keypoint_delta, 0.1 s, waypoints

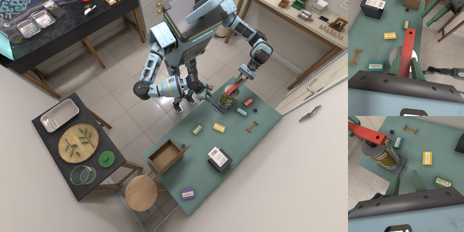R 224 947 504, 63 77 -12, -19 1 -98, 34. L 409 915 591, -52 72 -46, -67 0 75, 27. Base. Camera 1168, -2 93 37, 100 2 0

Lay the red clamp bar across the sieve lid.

R500500500 L500504500517500481483500519 B501499500
